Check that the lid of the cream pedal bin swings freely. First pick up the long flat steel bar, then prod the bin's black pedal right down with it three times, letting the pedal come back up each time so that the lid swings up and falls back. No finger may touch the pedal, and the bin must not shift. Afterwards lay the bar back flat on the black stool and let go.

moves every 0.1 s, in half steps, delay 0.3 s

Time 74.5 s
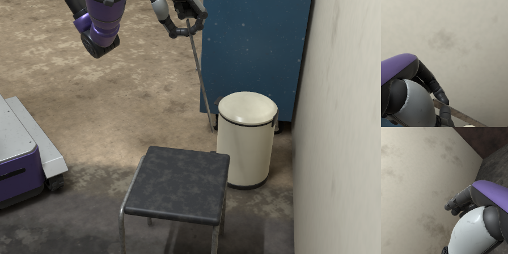C534 R352682475598511517516507402168t526481716i537682718m507683719r478684713l451681680e171692558 L501645598540591513408540506000t528433695i532408697m511421609r482425598l461427589e413679666

L497466392495510496500
L497472392495510496500
L499482389494508495500
L498494388494508495500
L491514393
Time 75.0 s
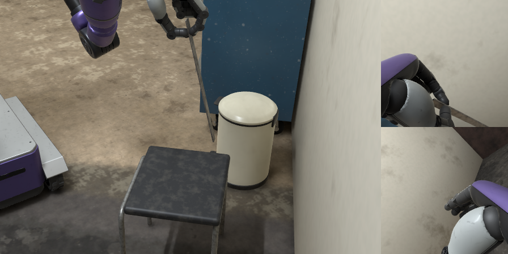C534 R352682475598511517516507402168t526481716i537682718m507683719r478684713l451681680e171692558 L501635568541590512409540511000t528433695i532408697m511421609r482425598l461427589e414667643

L484532405494508495500
L464558438494506492500
L440578475493506489500e453556534
L418578501493506486500e447574557
L405568514493504484500e443574562
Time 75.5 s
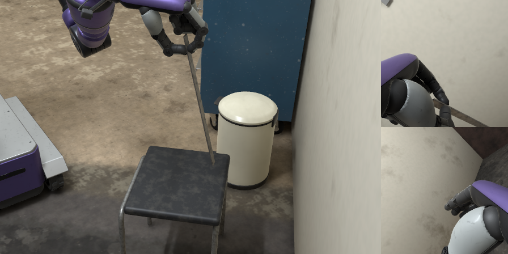C534 R352682475598511517516507402168t526481716i537682718m507683719r478684713l451681680e171692558 L500637541542590511409540513000t528433695i532408697m511421609r482425598l461427589e410661629

L401566515494502482500e441566560
L406580515497500482500e442558559
L416590513499500483500e448550555
L423596511500500484500e453542552
L434602510500498484500e457534548
